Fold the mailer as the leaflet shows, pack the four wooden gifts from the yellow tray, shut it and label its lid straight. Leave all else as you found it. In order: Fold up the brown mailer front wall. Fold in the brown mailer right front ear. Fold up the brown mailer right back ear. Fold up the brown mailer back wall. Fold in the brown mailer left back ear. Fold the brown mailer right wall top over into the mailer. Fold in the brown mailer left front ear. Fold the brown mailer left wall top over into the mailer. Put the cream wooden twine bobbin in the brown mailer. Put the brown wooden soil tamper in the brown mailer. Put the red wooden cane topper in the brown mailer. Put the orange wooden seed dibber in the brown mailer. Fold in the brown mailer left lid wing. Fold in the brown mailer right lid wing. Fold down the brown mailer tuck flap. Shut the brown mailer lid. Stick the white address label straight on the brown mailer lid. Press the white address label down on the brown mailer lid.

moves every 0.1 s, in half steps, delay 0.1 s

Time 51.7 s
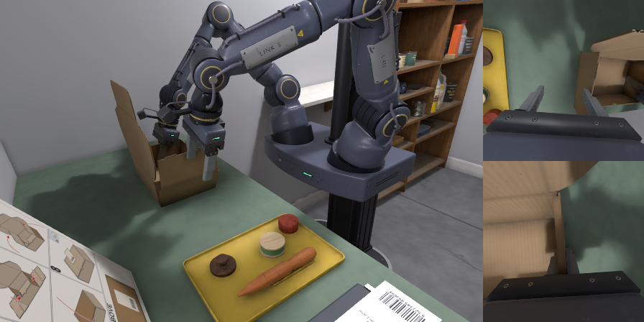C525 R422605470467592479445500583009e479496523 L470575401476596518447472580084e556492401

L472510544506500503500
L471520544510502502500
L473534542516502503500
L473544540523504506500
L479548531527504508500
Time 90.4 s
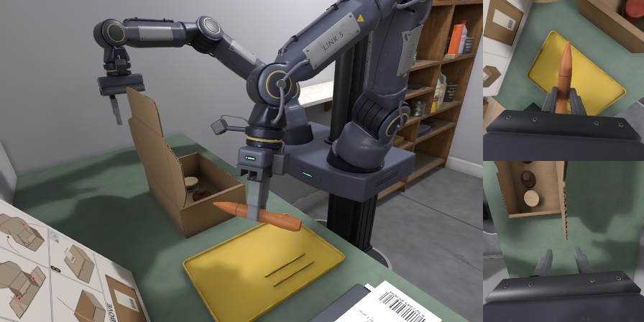C525 R416560446502599489418496444043e470507508 L503581358484596476546529584024e576487398

L487490518496538501500
L486490522496538501500
L481490529495536503500
L464488549495534503500
L448490569496530501500
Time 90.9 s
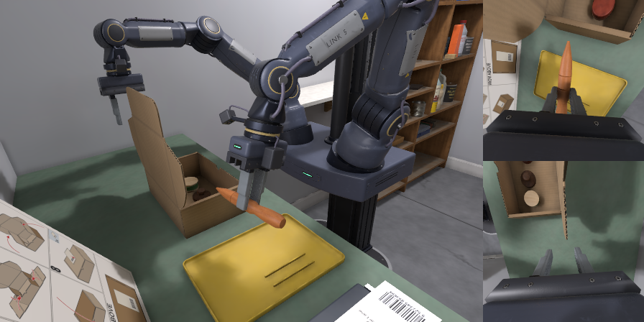C525 R416560446502599489418496444043e470507508 L497578365474594480572533561024e578486398

L437494585496520499500
L435496589498510500500
L432498590
L431498590
L432498590
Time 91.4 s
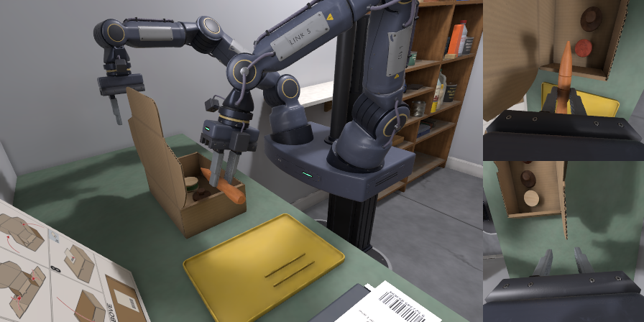C525 R416560446502599489418496444043e470507508 L481578385472594481578534553024e566487403

L433498588
L433500588500502502500
L434508582
L444536558
L455570529
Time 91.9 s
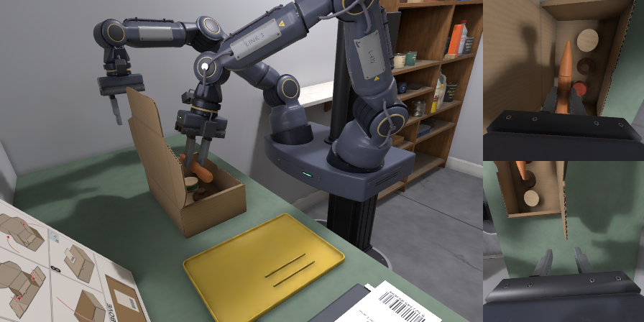C525 R416560446502599489418496444043e470507508 L463579408472594481578534552024e549492411

L467592503
L475596490
L486580488
L493560493500500500515
L501532496500500500512
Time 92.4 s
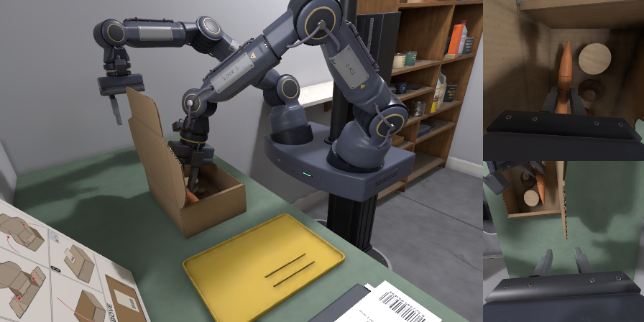C525 R416560446502599489418496444043e470507508 L456601408472594481578534552024e536501411

hold
hold
hold
hold
hold
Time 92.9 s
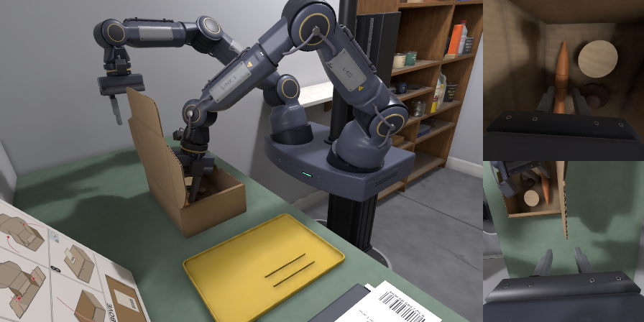C525 R416560446502599489418496444043e470507508 L456604408472594481578534553036e535502411

hold
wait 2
L506476503
L509452506
L514424510
L520406511
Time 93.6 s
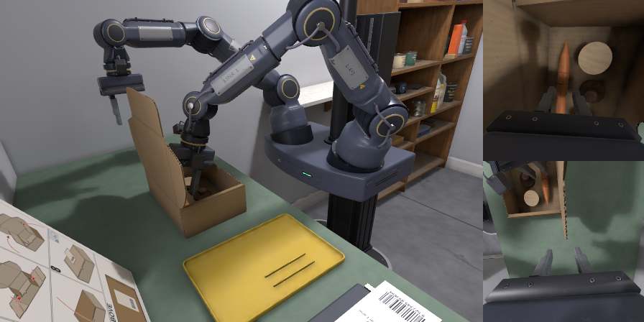C525 R416560446502599489418496444043e470507508 L457595409472594481578534553036e540498411

L525396508
L528402501502500498503
L539424470507500495500
L553446438510500491500
L560466417512500488500
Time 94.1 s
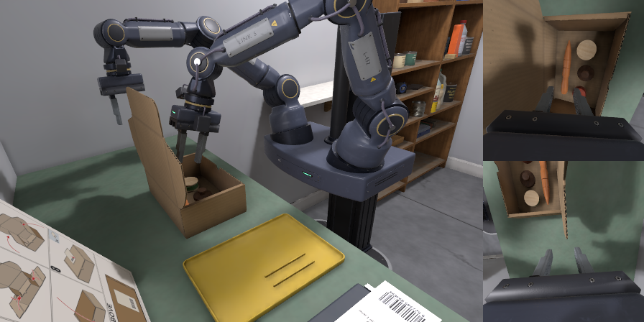C525 R416560446502599489418496444043e470507508 L466574404475595485579530554039e555490407

L560472417514502488500
L563474413514502488500
L561474415514500490504
L561474415512500488500
L561474415512500488500
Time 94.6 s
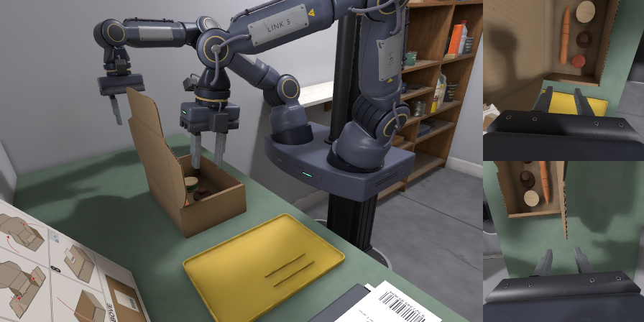C525 R416560446502599489418496444043e470507508 L483566379486599498582513556043e566490397

L553472413512500488500
L539470411512500490500
L493476422509502493500
L454480436505500497500
L440488456
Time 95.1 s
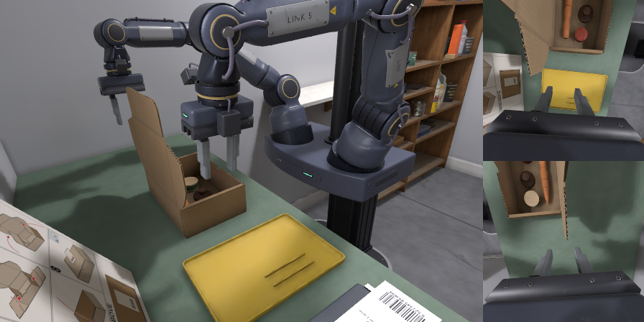C525 R416560446502599489417496444043e470507508 L484560360492599506583503556043e561497389

L450490474
L472494487498500500500
hold
hold
hold
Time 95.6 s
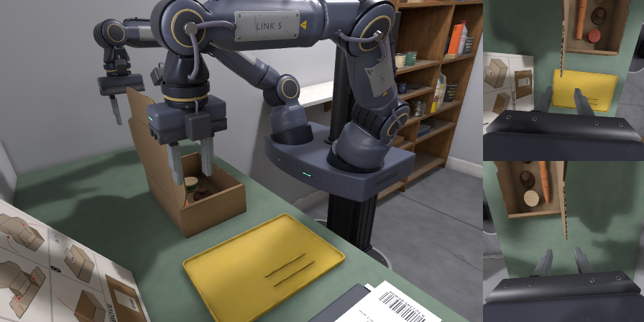C525 R416560446502599489418496444043e470507508 L477559356492600505583503556043e552503388

R515498484502500500497 L489500520
R528496466 L475500539500500500495
R533496459504500501500 L470500546
R530496462 L475498541
R520496477 L486498526
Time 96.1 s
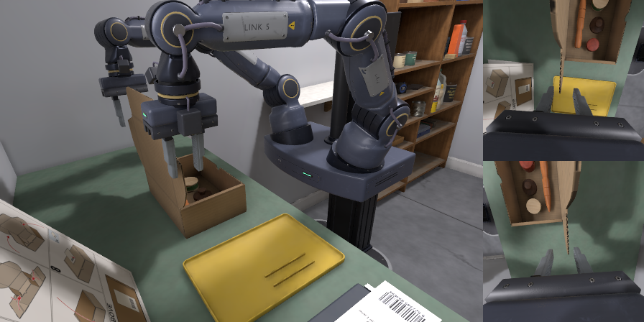C525 R422560438502600491418497444040e472507503 L472559364493600505583503556038e549503391

hold
R502498500
R502498500500500500460 L502498500500500500462
hold
hold
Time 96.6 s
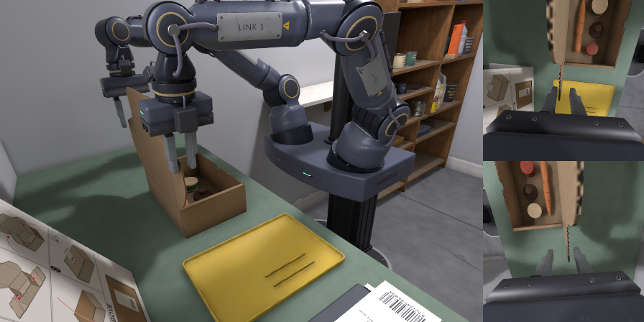C525 R422559437502600491417497444031e472507502 L471559366493600505583503556010e548503392

hold
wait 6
R501500504
hold
hold
hold
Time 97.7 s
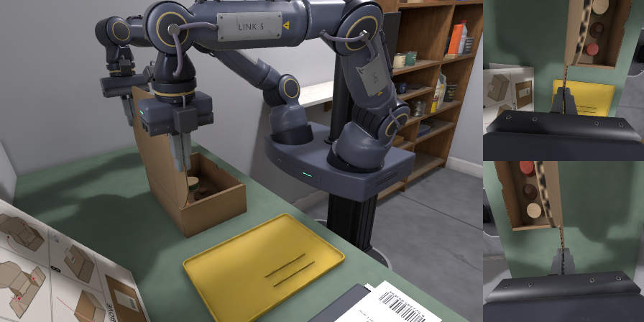C525 R422559437502600491417497444002e472506502 L471559366492600505583503556002e548503392

R505500505500508500500 L506500503500490500500
R509502508500518500500 L509502508502482502500
R514504510498528500500 L514504510502472502500
R516504511498534500500 L516504513502466502500
R518506511498538500500 L516504515502462502500
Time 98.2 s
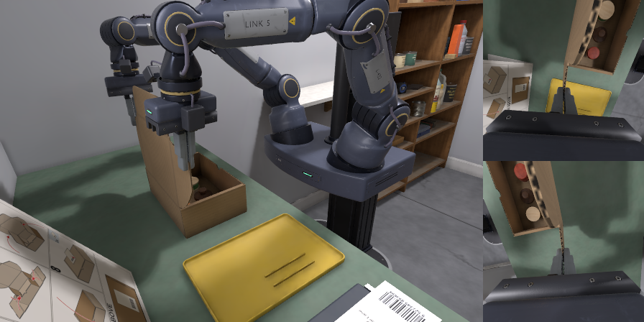C525 R425559438500599490409495459002e474503506 L473559367490599504571505570002e552499393

R519506509498540500500 L515504517502460502500
R521506508498540500500 L514506516502460500500
R521506508498540498500 L513504518502460500500
R521506506498540498500 L511504518502460500500
R522506504498540498500 L511504520502458500500
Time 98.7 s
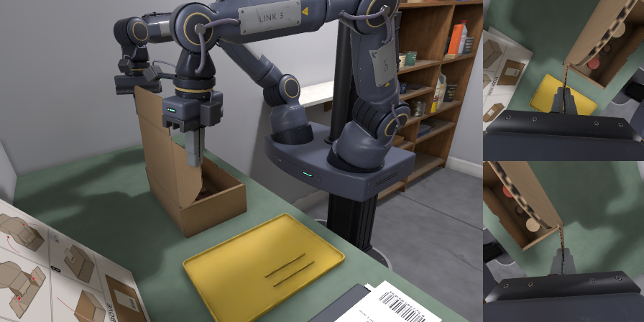C525 R430560440496599488400495493002e479497510 L476560372487599501543505590002e558494397

R522504502498540500500 L509504520502460500500
R522506502498540500500 L509504522502460502500
R522506500498540500500 L507506521502460502500
R522506500496540499500 L506506523502460502500
R525506498496540499500 L506506523501462504500
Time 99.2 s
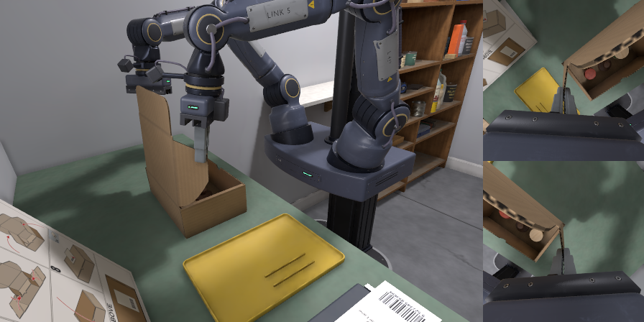C525 R435560440491599487404495528002e484493512 L478560377484599496508505600002e561490401

R525508498494538501500 L506508523501462506500
R525508498493538503500 L506508525501460506500
R523508496493538503500 L504508525501462506500
R523508494492540501500 L504508525501462508500
R523510494491538503500 L502510525500462510500
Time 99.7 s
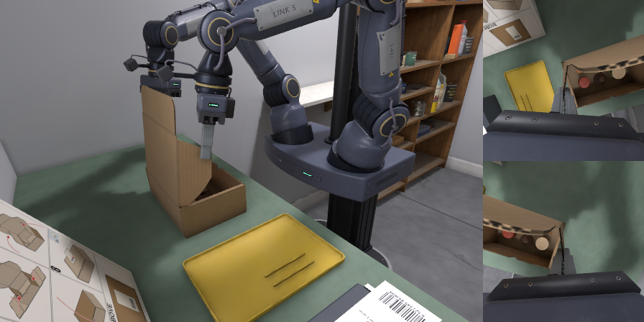C525 R441562438483597484420495559002e490489514 L479562382479597489474505596002e565486406

R523510494489538504500 L502510525500462510500
R525512494487538504500 L502512525500464512500
R525514496485534506500 L504514525499466516500
R525516498482532509500 L506516525499468520500
R526522500480528513500 L510522524494472523500
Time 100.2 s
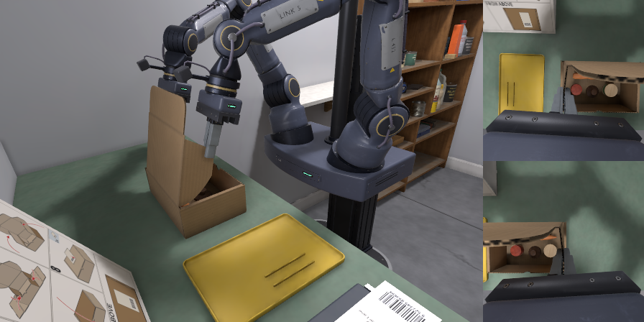C525 R447564437470593479442500582002e497485516 L480564388470593480445500583002e570482412

R526526504479524517500 L515526523492478527500
R525530510478514523500e528488517 L519530519487486528500
R522532514479506527500e526490512 L522532516483494528500
R520532513481502527500 L520532513481498527500
R516530511482502523500 L514530510484498526500e484490574
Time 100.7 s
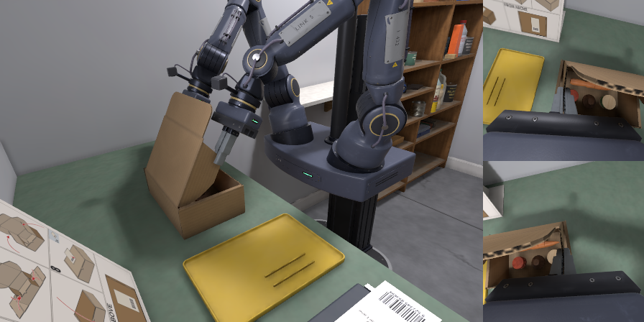C525 R452572439448579466451505587002e505481519 L483572393449578464437495578002e576479421

R515526509485502520500e524492480 L513524510486498522500e471494590
R513518508490500513500e517496481 L513518510491498515500e473500581
R509514506492500511500 L511514506492498509500e478502545
R508512503495500507500 L507512505495498507500e486502514
L502506502499500506500e492502501
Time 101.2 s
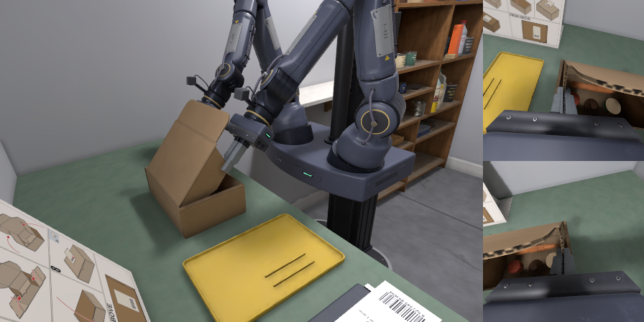C525 R454577441438567459450507586002e509480515 L486577394439567457438493578002e571478436

Le495502503
L500500500500500500500
hold
L500500502500500500514
L500496502
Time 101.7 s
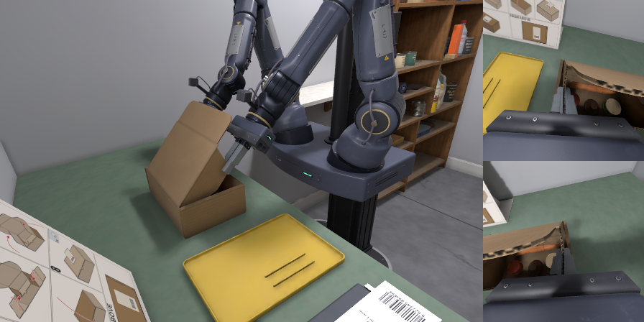C525 R455577441438567459450507586002e509480515 L486577394439567457438493578002e570479436

L509494508
R502500500498500500500 L527492521
L547492522500500500518
L560494504
L558496481506500499504
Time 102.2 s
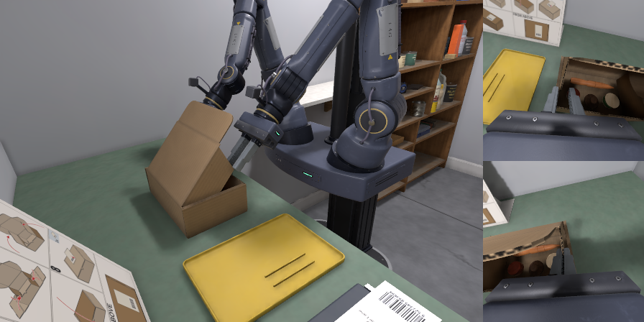C525 R455577441439567458450507586002e508480515 L494575397439567457438493578020e579477434

L543496475516500499500
L524494480524500500500
L506494489524500502500
L499492494524502502500e532508440
L500494498522502500500
